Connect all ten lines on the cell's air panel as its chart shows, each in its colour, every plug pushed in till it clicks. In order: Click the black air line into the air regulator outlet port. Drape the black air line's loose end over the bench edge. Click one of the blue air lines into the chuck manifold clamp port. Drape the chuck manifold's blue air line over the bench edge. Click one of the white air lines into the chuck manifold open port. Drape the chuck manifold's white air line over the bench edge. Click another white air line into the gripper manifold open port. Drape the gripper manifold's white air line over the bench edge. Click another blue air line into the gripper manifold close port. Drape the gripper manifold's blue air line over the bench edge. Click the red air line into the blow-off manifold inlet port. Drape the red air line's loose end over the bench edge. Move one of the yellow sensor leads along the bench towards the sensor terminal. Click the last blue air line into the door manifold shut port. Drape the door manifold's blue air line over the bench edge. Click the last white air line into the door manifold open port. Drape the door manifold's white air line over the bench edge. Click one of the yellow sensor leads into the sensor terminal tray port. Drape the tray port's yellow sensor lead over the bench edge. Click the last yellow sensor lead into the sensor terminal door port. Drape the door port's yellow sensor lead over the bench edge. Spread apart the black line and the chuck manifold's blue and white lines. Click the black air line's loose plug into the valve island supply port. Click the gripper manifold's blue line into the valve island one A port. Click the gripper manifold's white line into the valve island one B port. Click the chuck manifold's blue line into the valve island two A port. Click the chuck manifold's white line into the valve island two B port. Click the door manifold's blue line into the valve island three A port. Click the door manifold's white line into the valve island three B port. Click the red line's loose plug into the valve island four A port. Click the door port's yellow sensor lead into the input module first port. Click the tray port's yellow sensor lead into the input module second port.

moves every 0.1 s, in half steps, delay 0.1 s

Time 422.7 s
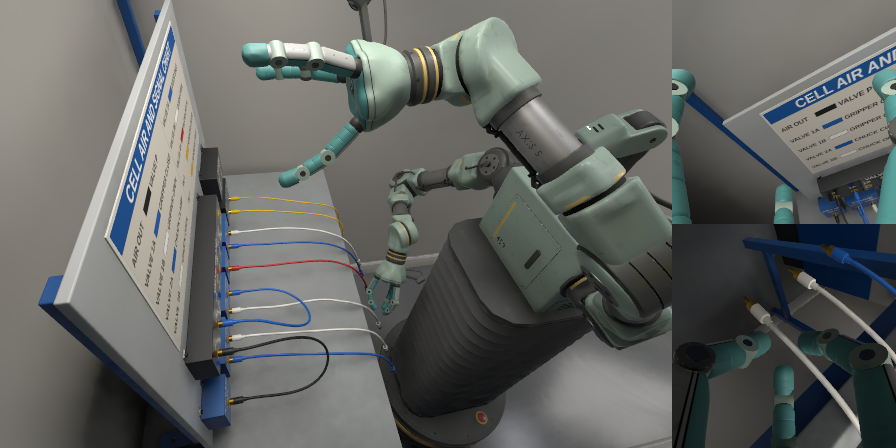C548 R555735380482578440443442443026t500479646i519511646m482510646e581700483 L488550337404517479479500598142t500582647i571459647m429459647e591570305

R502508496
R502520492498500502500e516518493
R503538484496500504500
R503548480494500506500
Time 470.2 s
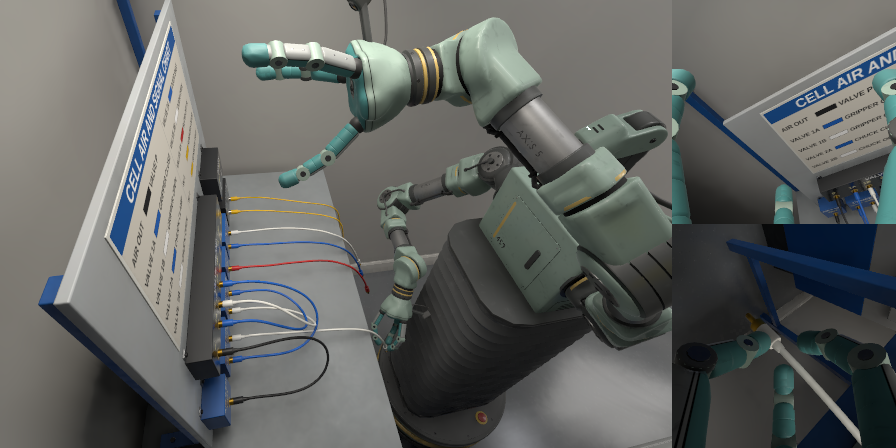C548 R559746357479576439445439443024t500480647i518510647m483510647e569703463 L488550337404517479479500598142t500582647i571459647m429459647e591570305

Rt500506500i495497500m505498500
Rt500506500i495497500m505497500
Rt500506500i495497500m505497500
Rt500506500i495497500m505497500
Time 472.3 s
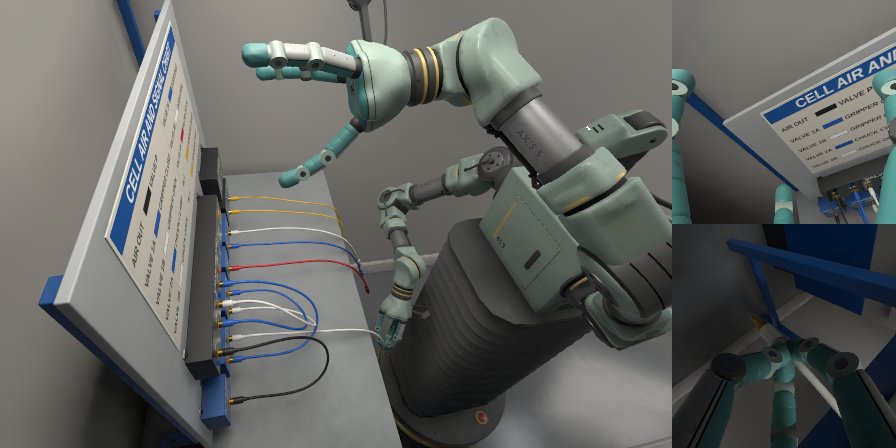C548 R559746357479576439445439443000t500499646i507505648m493504648e569703463 L488550337404517479479500598142t500582647i571459647m429459647e591570305

R504456500504494504500
R506438500508490508500
R504422500512484510500
R500416500514478511500
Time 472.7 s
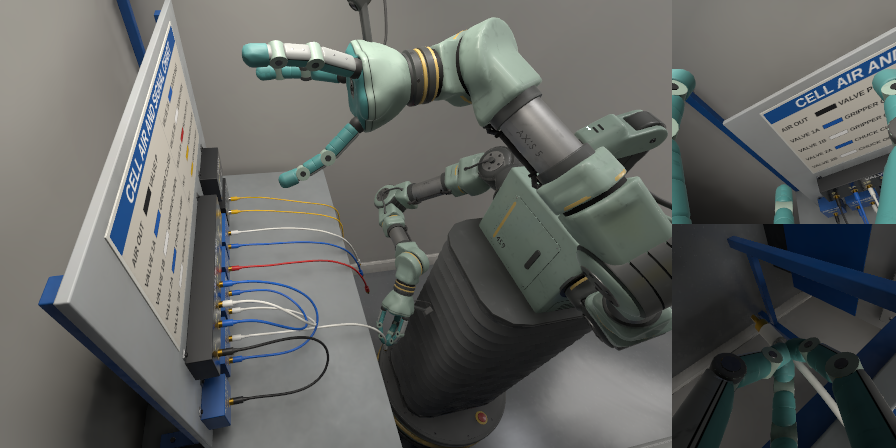C548 R559737357479578440451439438000t500499645i507505648m493504648e564700461 L488550337404517479479500598142t500582647i571459647m429459647e591570305

R492418500517470513500
R486424499517466513500
R482430501519462515500
R480434501519460515500
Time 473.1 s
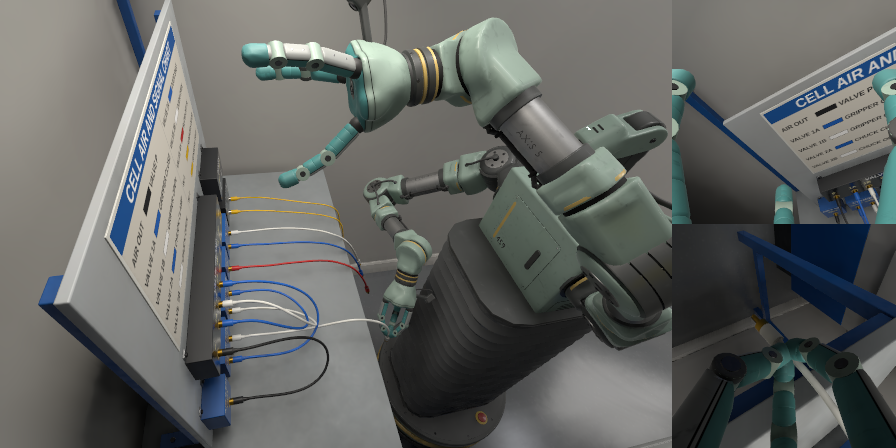C548 R557724358484582445469443424000t500499645i506505648m493504648e552687457 L488550337404517479479500598142t500582647i571459647m429459647e591570305

R478434501521458515500
R478436501521458515500
R478436501521458515500
R478436501521458515500
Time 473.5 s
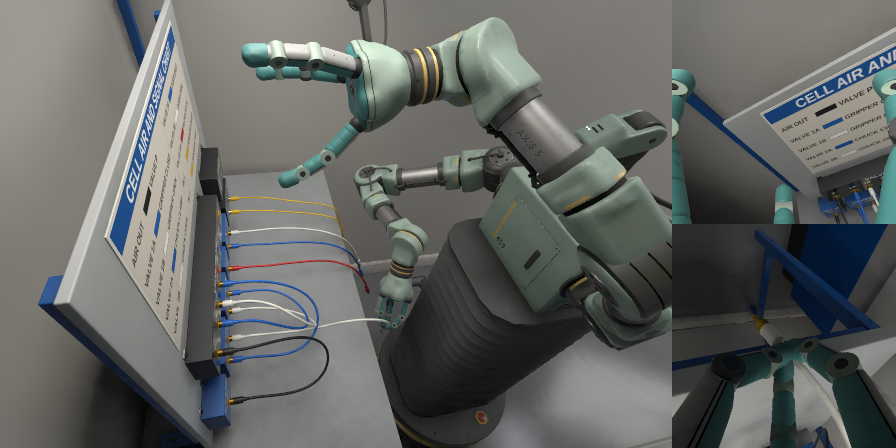C548 R553714358489587452494451413000t500499645i506505648m493504648e542671453 L488550337404517479479500598142t500582647i571459647m429459647e591570305

R478436501521458515500
R478436501519458515500
R478434501519460515500
R476432501521462517500
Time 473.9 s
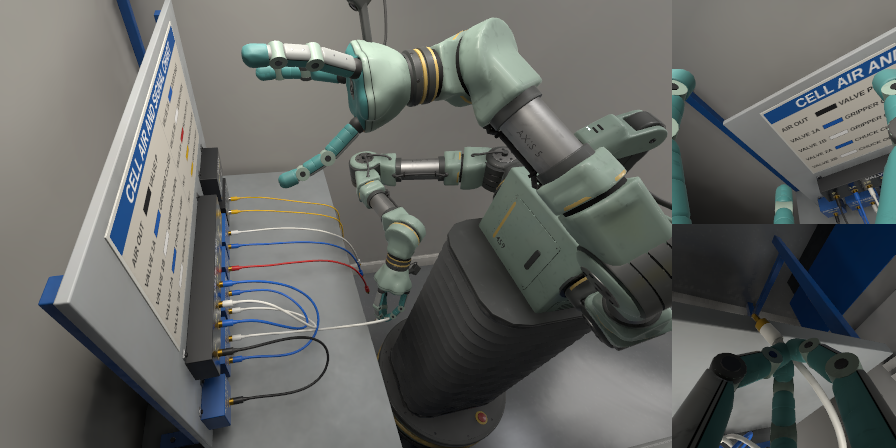C548 R549703359492592461521463409000t500499645i506505648m493503648e537656449 L488550337404517479479500598142t500582647i571459647m429459647e591569305

R470430503521464521500
R464430504521466525500
R458428504521468529500
R456426504521470533500
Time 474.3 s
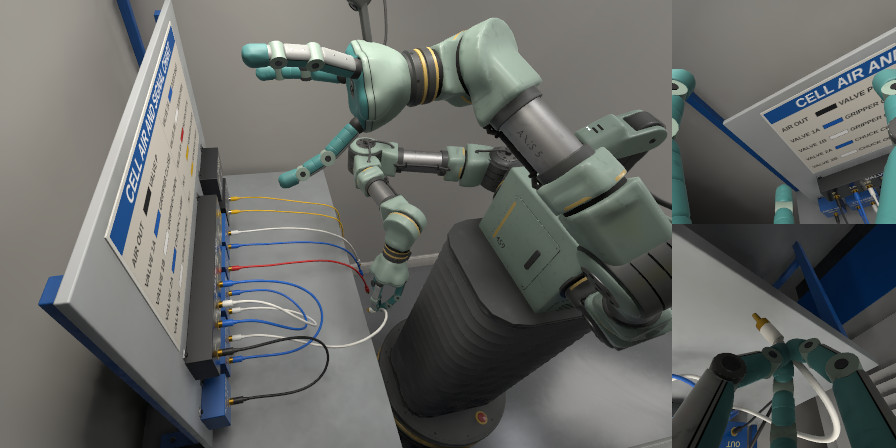C548 R542691360486594470544479413000t500499645i506506648m493503648e534641445 L488550337404517479479500598142t500582647i571459647m429459647e591569305

R454424506521472535500e499430476
R452424508520474537500
R452424506520474537500
R450424506518474537500
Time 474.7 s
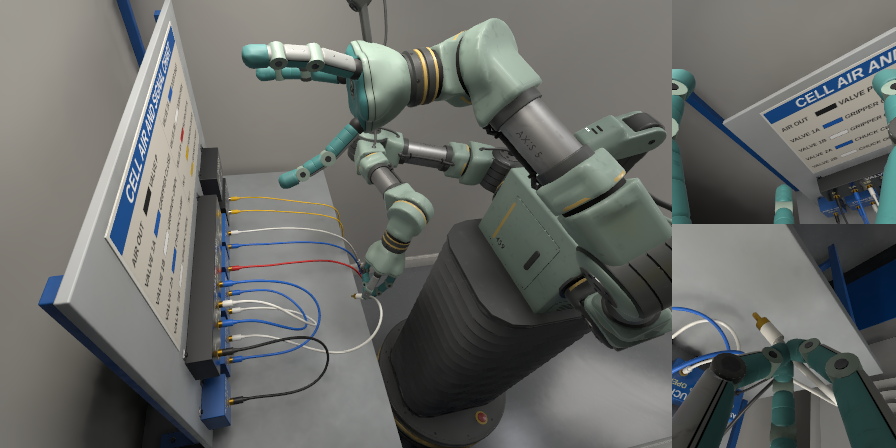C548 R533679361470593478560501420000t500499645i506506648m493503648e535629441 L488550337404518479479500598142t500582647i571459647m429459647e591570305

R452426508519474535500
R452426508521474535500
R452426508521472535500i457473447
R450426508521472535500
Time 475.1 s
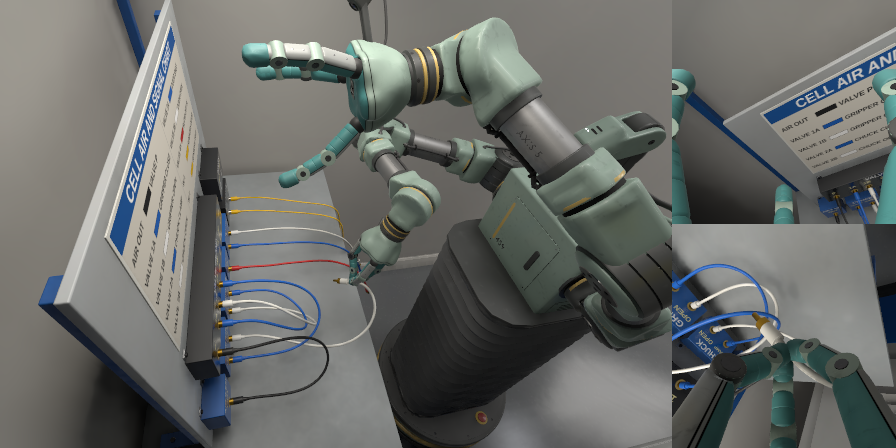C548 R524666363455587483570523432000t500499645i506506648m493503648e536619440 L488550337404517479479500598142t500582647i571459647m429459647e591570305

R446432508521472535500e502488500
R444444510521472533500
R435460511523472531500
R427476513525472529500
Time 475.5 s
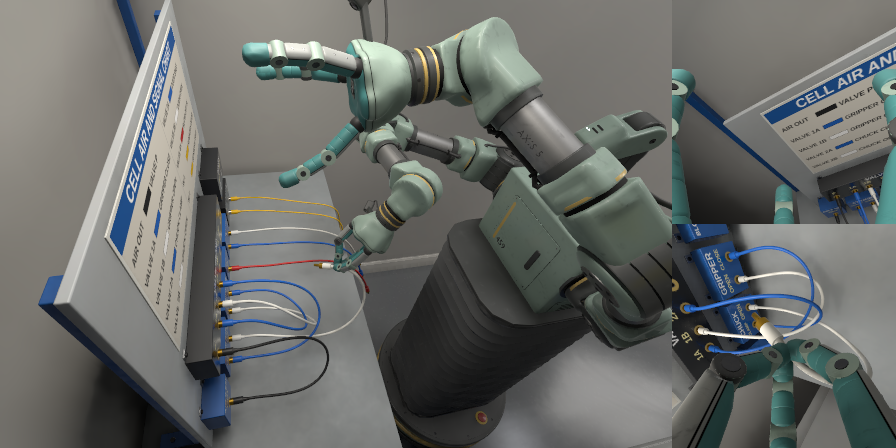C548 R513656364441579485573545449000t500499645i506506648m493503648e536617441 L488550337404517479479500598142t500582647i571459647m429459647e591569305

R421492515527472529500
R417500517529472527500
R415506516529472527500
R415506516529472527500
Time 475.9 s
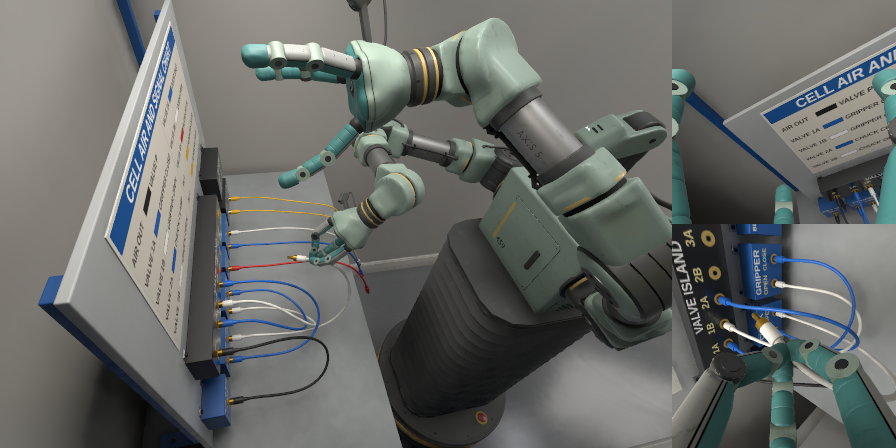C548 R498655367431571487571564471000t500499645i506506648m493503648e535625443 L488550337404518479479500598142t500582647i571459647m429459647e591570305

R415508514529472527500
R417508515529472525500e497562512
R421512513527474523500e498558508
R428518509523476521500
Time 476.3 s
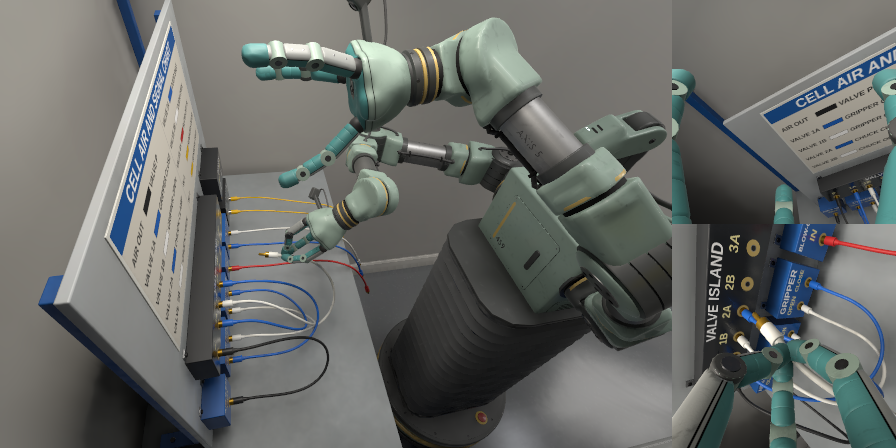C548 R483657369424563486564576494000t500499645i506506648m493503648e534635445 L488550337404518479479500598142t500582647i571459647m429459647e591570305

R436526503519480517500
R446534498513484513500
R458538496510488510500
R468534493506492508500
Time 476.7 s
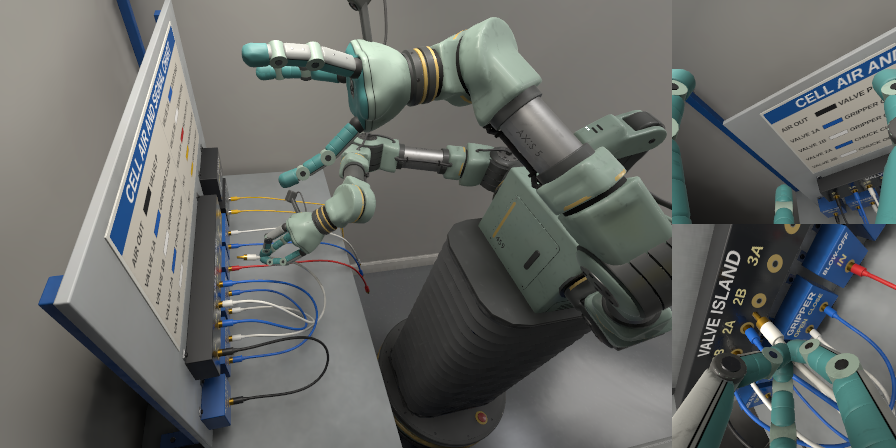C548 R472662369420558484558581508000t500499645i506506648m493503648e535642446 L488550337404517479479500598142t500582647i571459647m429459647e591570305

R478526495504494506500
R486514495
R494506498
hold
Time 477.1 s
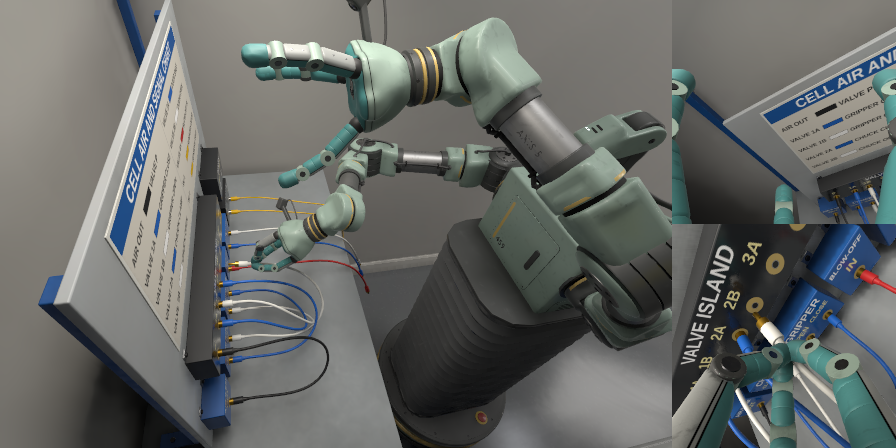C548 R468666369419556483555583511000t500499645i506506648m493503648e535645446 L488550337404518479479500598142t500582647i571459647m429459647e591570305

hold
hold
hold
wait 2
R504496500
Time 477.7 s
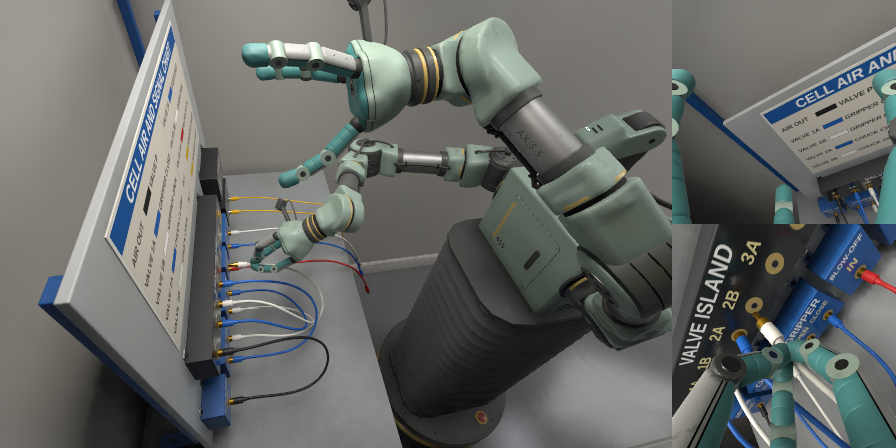C548 R468667369419556483555583511000t500499645i506506648m493503648e535645446 L488550337404517479479500598142t500582647i571459647m429459647e591570305

hold
hold
R500494498502500496500
R496494498502500490500
R488492495505500482500
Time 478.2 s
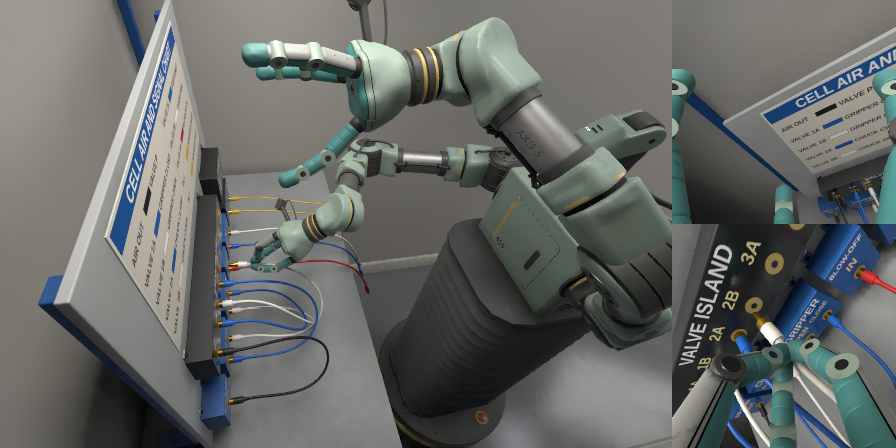C548 R468666368420558483557581512000t500499645i506506648m493503648e535644445 L488550337404517479479500598142t500582647i571459647m429459647e591570305

R484492497505500478500
R484492495505498478500
R490492496503498484500
hold
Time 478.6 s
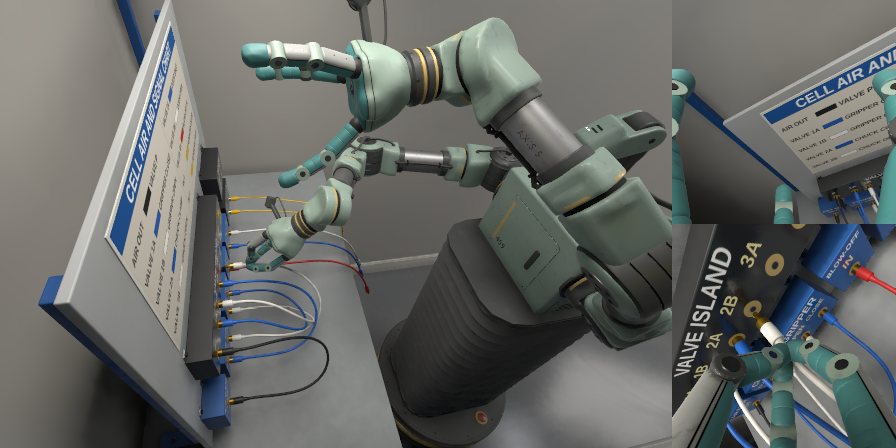C548 R465666368428568484566573514000t500499645i506506648m493503648e534640441 L488550337404517479479500598142t500582647i571459647m429459647e591570305

R500494500500500496500
hold
hold
hold
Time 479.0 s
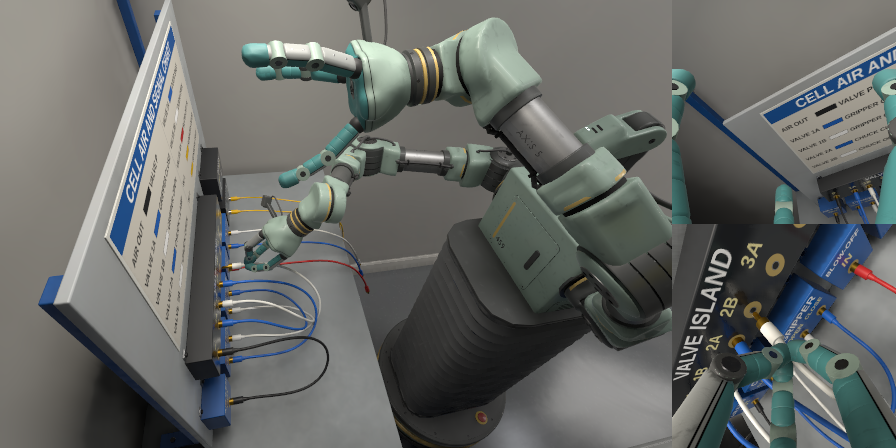C548 R465666368430569484568572514000t500499645i506506648m493503648e534639440 L488550337404517479479500598142t500582647i571459647m429459647e591569305

R502500500
hold
R498500500
R494498500
R490498498
